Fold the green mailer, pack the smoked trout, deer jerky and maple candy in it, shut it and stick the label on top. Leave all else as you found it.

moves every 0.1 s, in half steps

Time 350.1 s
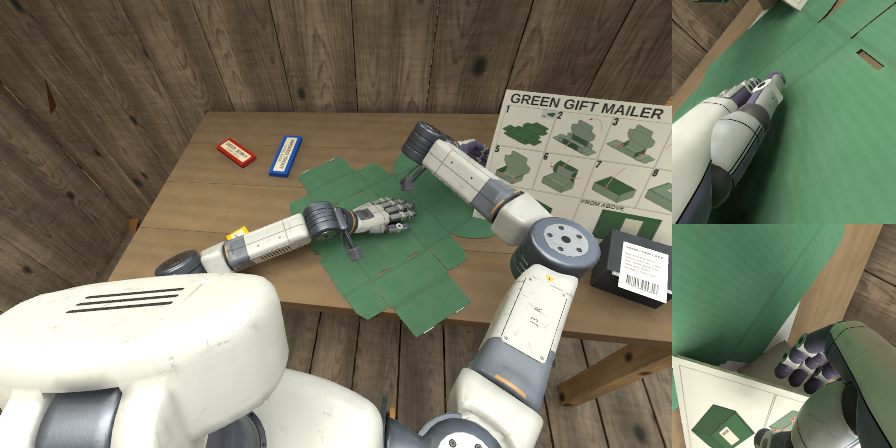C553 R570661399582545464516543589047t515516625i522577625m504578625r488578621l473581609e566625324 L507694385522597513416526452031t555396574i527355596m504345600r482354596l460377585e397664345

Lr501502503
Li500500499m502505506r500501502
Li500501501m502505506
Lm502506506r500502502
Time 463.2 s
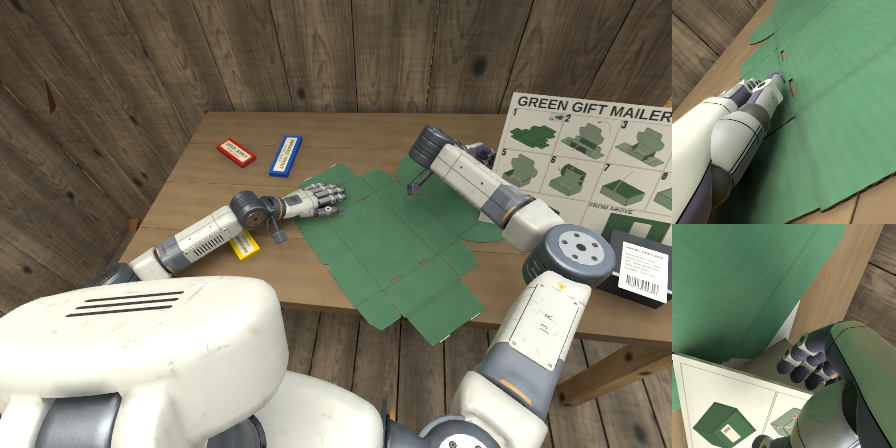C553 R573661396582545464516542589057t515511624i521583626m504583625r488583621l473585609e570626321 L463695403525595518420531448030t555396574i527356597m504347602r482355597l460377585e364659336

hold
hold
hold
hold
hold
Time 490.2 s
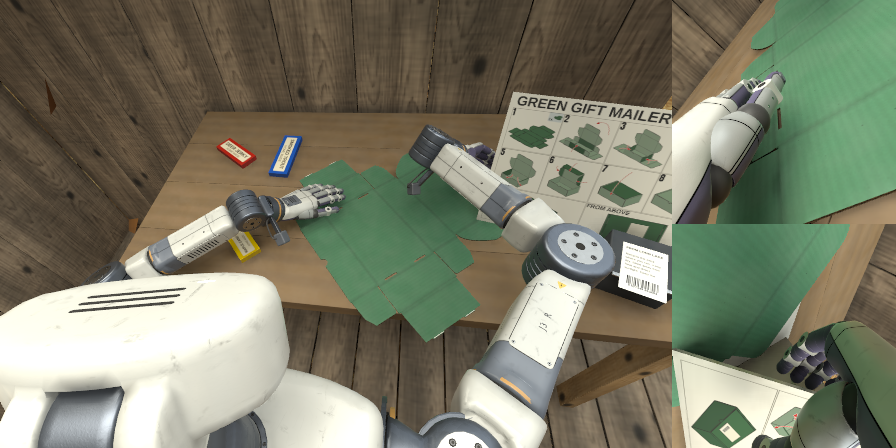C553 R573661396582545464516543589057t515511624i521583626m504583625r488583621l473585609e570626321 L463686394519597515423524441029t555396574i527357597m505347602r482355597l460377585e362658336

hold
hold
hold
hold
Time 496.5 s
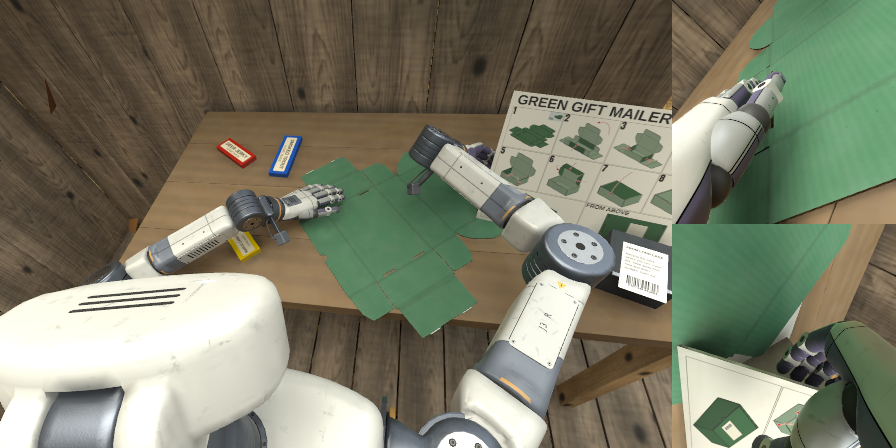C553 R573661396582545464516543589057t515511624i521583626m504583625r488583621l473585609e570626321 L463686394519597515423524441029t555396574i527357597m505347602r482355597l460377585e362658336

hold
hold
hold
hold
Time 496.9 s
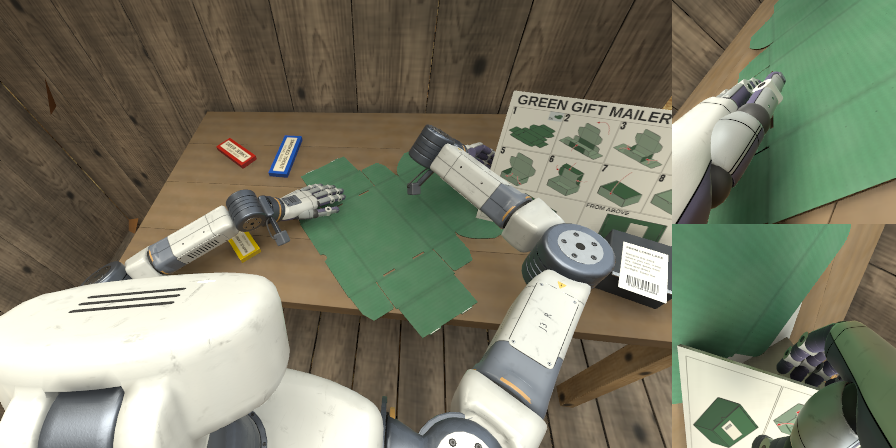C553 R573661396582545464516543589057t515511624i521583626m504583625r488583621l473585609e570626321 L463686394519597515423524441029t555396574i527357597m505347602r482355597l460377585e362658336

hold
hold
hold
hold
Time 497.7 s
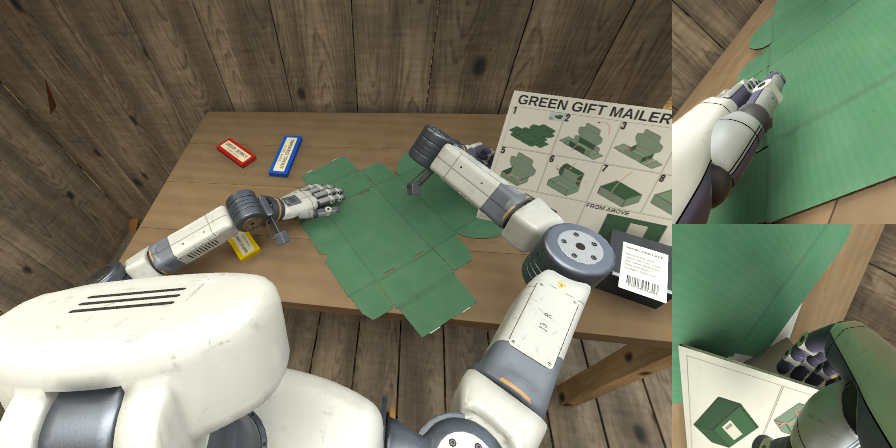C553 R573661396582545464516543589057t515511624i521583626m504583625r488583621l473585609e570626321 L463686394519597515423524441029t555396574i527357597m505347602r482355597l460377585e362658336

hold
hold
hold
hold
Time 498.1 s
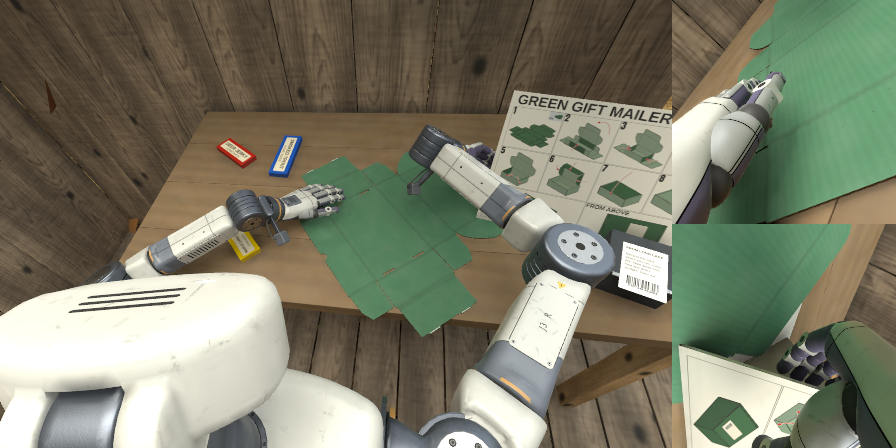C553 R573661396582545464516543589057t515511624i521583626m504583625r488583621l473585609e570626321 L463686394519597515423524441029t555396574i527357597m505347602r482355597l460377585e362658336

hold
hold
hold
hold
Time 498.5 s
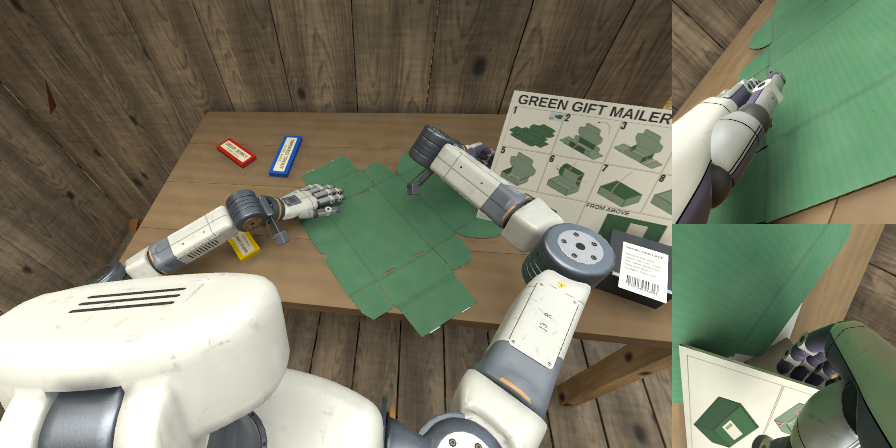C553 R573661396582545464516543589057t515511624i521583626m504583625r488583621l473585609e570626321 L463686394519597515423524441029t555396574i527357597m505347602r482355597l460377585e362658336

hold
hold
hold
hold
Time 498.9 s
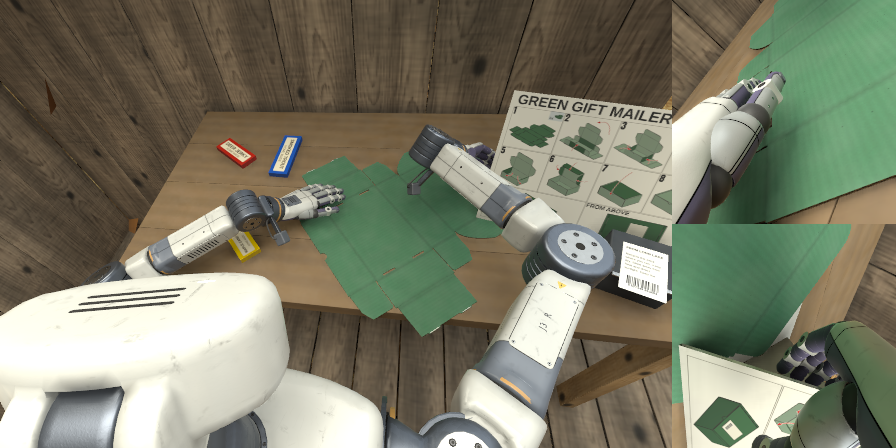C553 R573661396582545464516543589057t515511624i521583626m504583625r488583621l473585609e570626321 L463686394519597515423524441029t555396574i527357597m505347602r482355597l460377585e362658336

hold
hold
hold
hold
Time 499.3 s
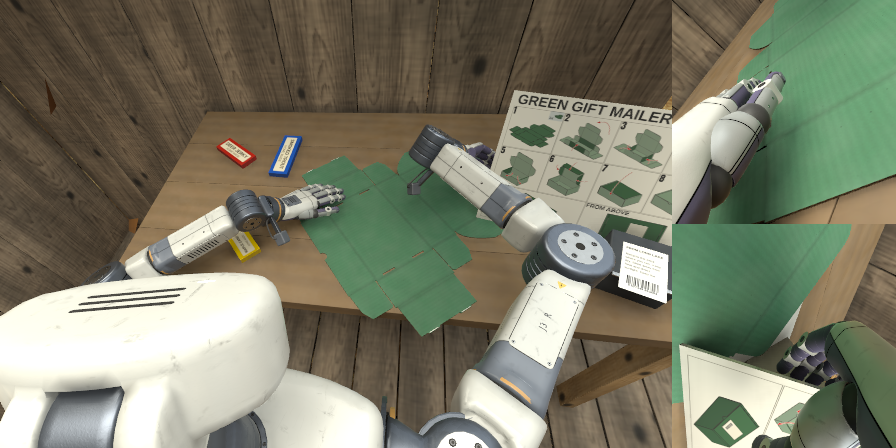C553 R573661396582545464516543589057t515511624i521583626m504583625r488583621l473585609e570626321 L463686394519597515423524441029t555396574i527357597m505347602r482355597l460377585e362658336

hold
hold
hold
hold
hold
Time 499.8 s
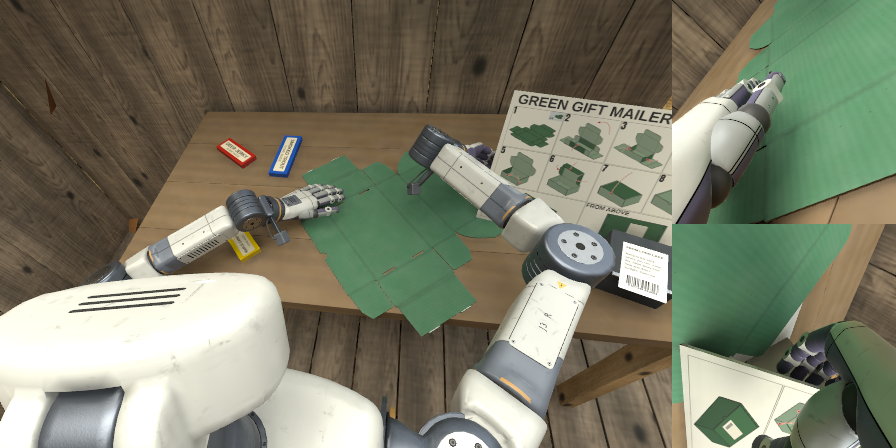C553 R573661396582545464516543589057t515511624i521583626m504583625r488583621l473585609e570626321 L463686394519597515423524441029t555396574i527357597m505347602r482355597l460377585e362658336

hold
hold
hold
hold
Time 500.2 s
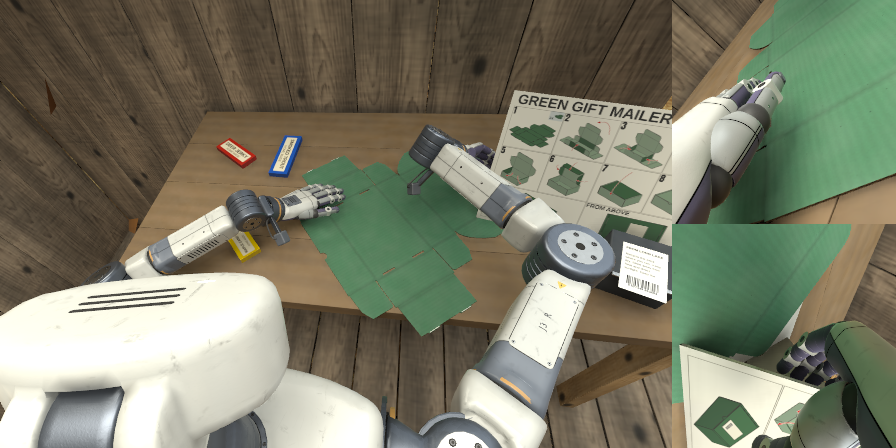C553 R573661396582545464516543589057t515511624i521583626m504583625r488583621l473585609e570626321 L463686394519597515423524441029t555396574i527357597m505347602r482355597l460377585e362658336

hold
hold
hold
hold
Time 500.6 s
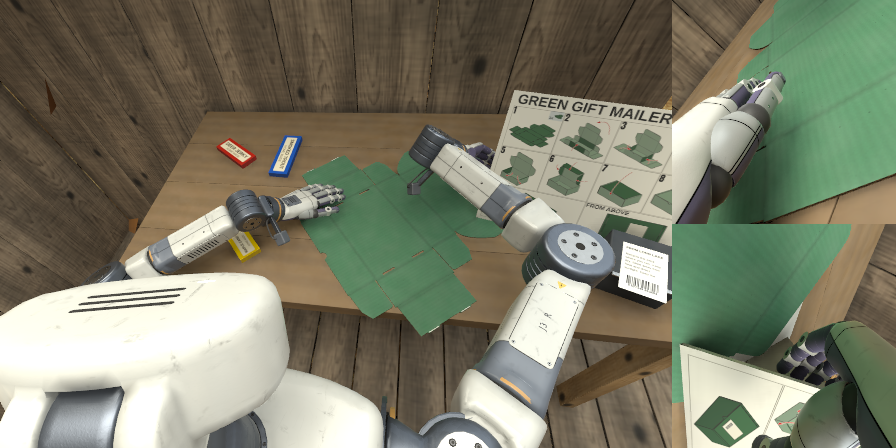C553 R573661396582545464516543589057t515511624i521583626m504583625r488583621l473585609e570626321 L463686394519597515423524441029t555396574i527357597m505347602r482355597l460377585e362658336

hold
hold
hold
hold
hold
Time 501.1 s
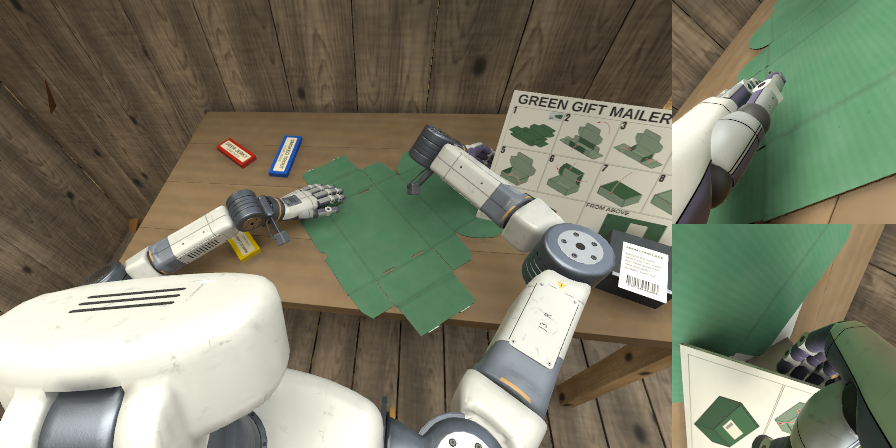C553 R573661396582545464516543589057t515511624i521583626m504583625r488583621l473585609e570626321 L463686394519597515423524441029t555396574i527357597m505347602r482355597l460377585e362658336

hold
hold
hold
Le498490503
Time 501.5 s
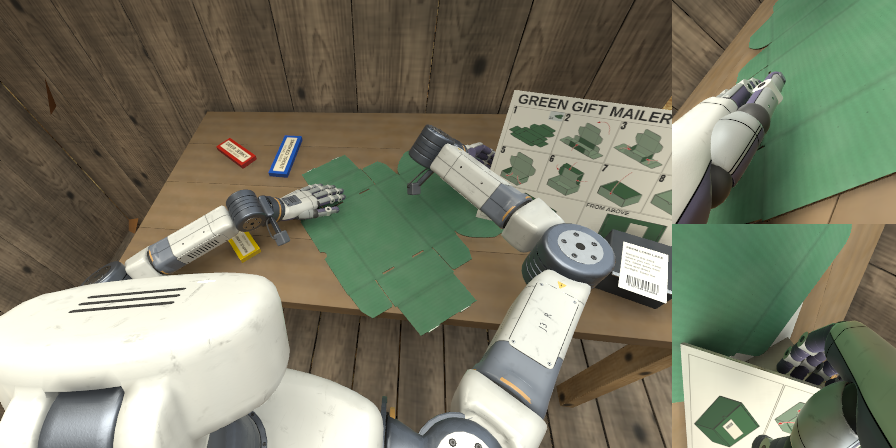C553 R573661396582545464516543589057t515511624i521583626m504583625r488583621l473585609e570626321 L463686394519597515423524441029t555396574i527357597m505347602r482355597l460377585e362658336

Le491470511
Le485452517
Le486442519
Le490442520
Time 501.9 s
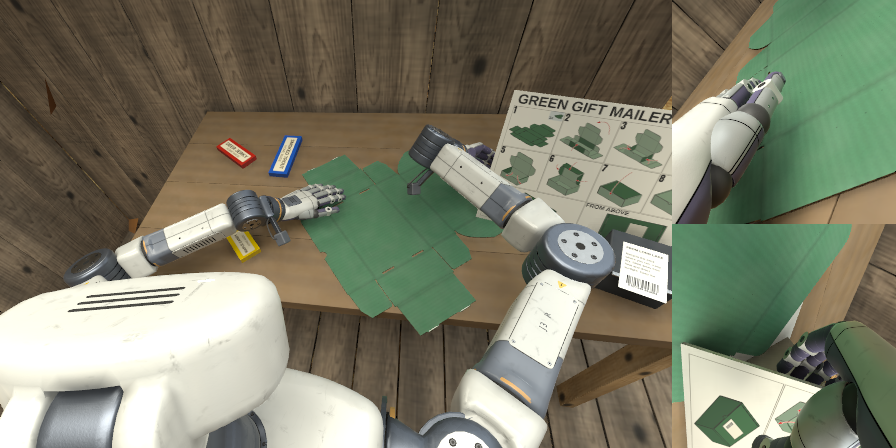C553 R573661396582545464516543589057t515511624i521583626m504583625r488583621l473585609e570625321 L463686394519597515423524441029t555396574i527357597m505347602r482355597l460377585e360649339

Le491440518
L500500500e494442517
Le497440517
Le502446515
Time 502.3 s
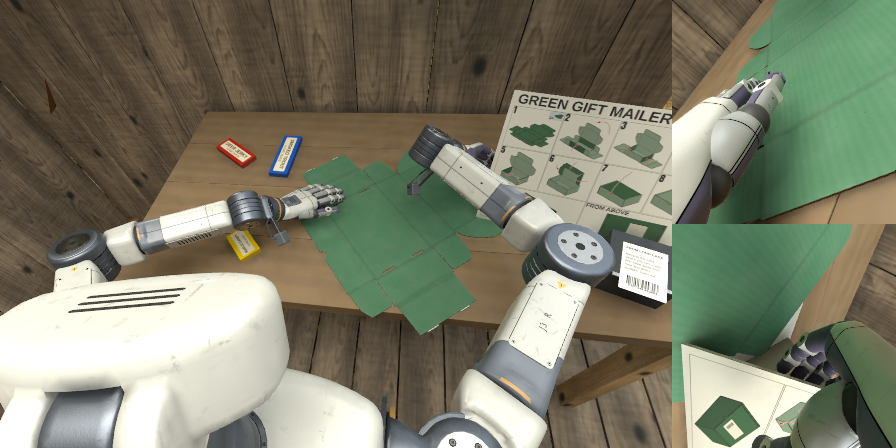C553 R573661396582545464516543589057t515511624i521583626m504583625r488583621l473585609e570626321 L463686394519597515423524441029t555396574i527357597m505347602r482355597l460377585e358637342

Le501448513
hold
hold
hold
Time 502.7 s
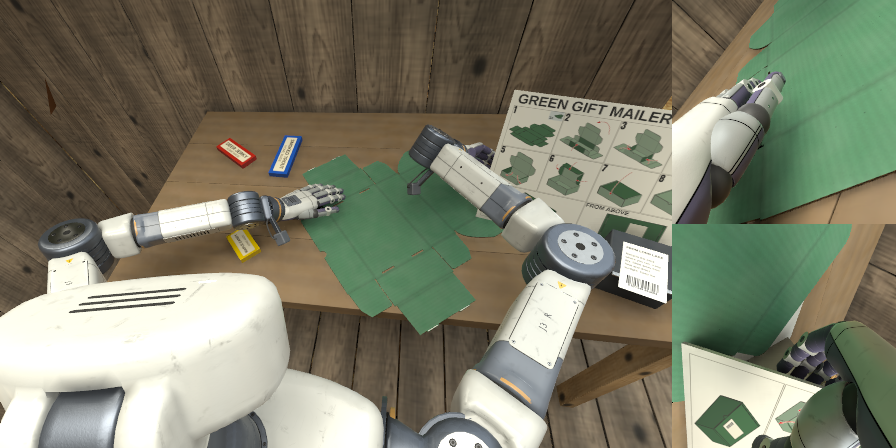C553 R573661396582545464516543589057t515511624i521583626m504583625r488583621l473585609e570626321 L463686394519597515423524441029t555396574i527357597m505347602r482355597l460377585e358631344

L500500500
L510500487
L536498457
L559498428
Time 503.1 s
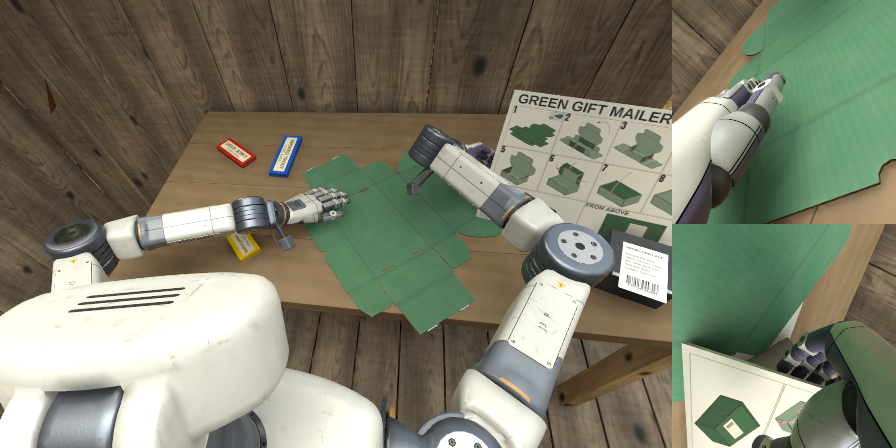C553 R573661396582545464516543589057t515511624i521583626m504583625r488583621l473585609e570626321 L468685388519597515423524441029t555396574i527357597m505347602r482355597l460377585e360632344

L569496416e539526517
L570496414e547524520
L569498413
L567498415
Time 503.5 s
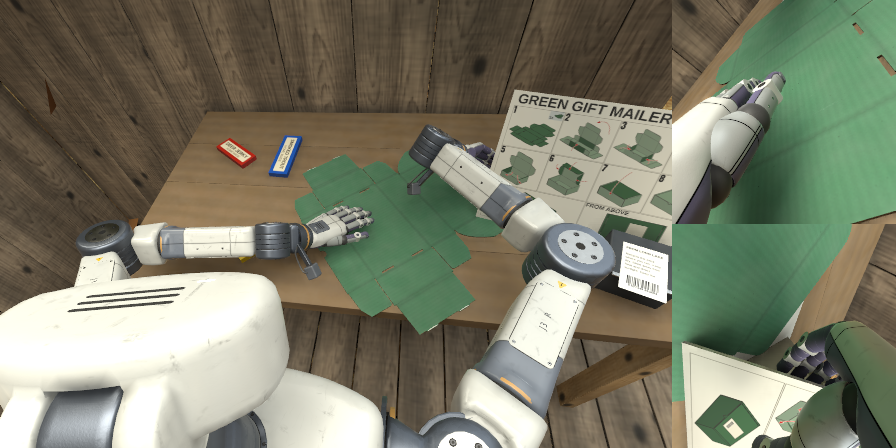C553 R573661396582545464516543589057t515511624i521583626m504583625r488583621l473585609e570625321 L482685370519597515423524440029t555396574i527357597m505347602r482355597l460377585e369638348

L569498416
L569496416e577526520
L569498416e585522518
L570498414
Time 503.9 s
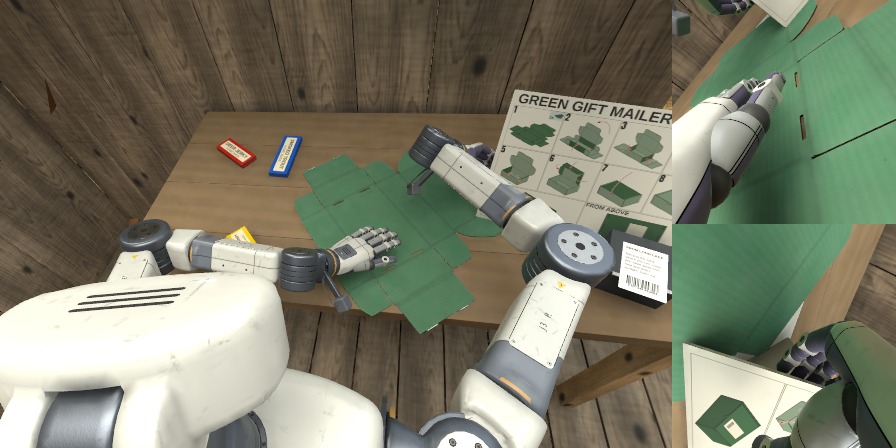C553 R573661396582545464516543589057t515511624i521583626m504583625r488583621l473585609e570626321 L497684353519597515423525441029t555396574i527357597m505347602r482355597l460377585e385644352

L569498416
L567496415
L567496415e604518496
L563502422e598516491
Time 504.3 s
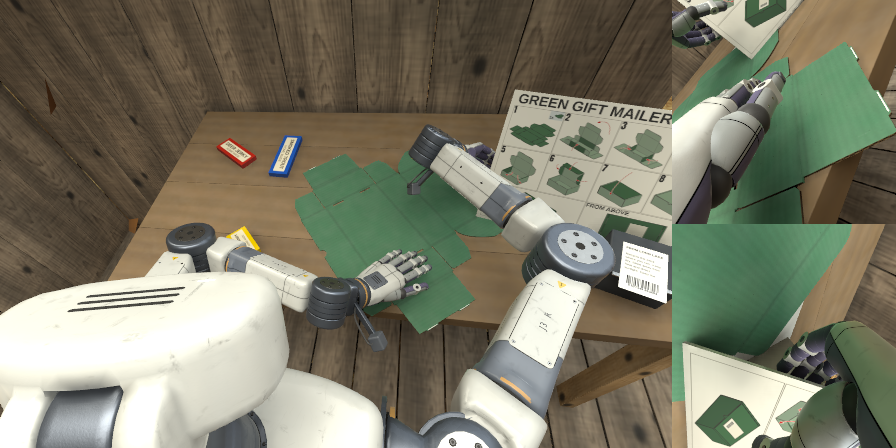C553 R573661396582545464516543589057t515511624i521583626m504583625r488583621l473585609e570625321 L509684337519597515423524440029t555396574i527357597m505347602r482355597l460377585e406650352

L552516436e580520486
Re500496500 L538532455
L518544478
L505552492
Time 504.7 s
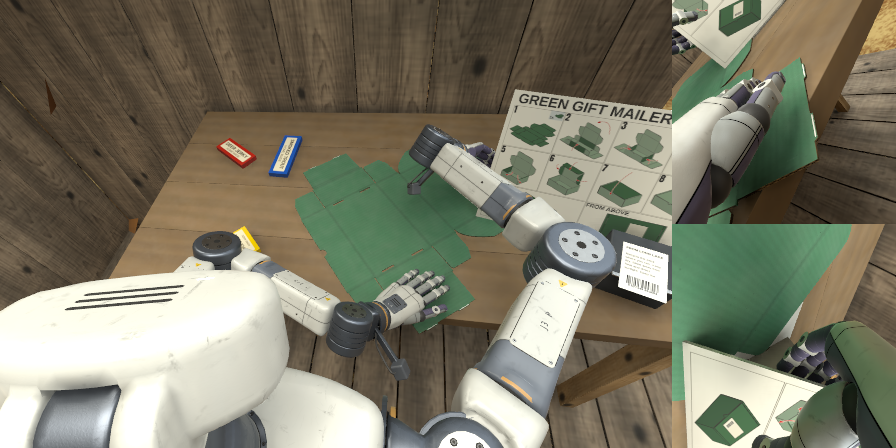C553 R573661396582545464516543589057t515511624i521583626m504583625r488583621l473585609e570625321 L518691327519597515423524441029t555396574i527357597m505347602r482355597l460377585e418654349

L498556499
L502548501
L507532500499498502500m500502502
L518524502496496507500m500505506r500502503
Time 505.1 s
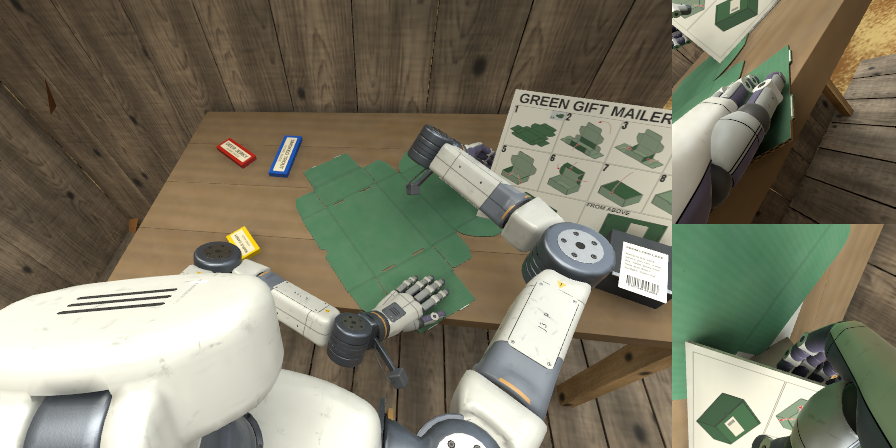C553 R573660396582545464516542589057t515511624i521583626m504583625r488583621l473585609e570625321 L519696327523596518425529440033t555396574i526353592m504342596r482352593l460377585e417659347

L528520501493492507500m501506508
L528518501492492509500
L523516500492494509500i501505506m501507510r501505506l501501501
L518516502492496509500i501505507m501508510r501505507e525512490
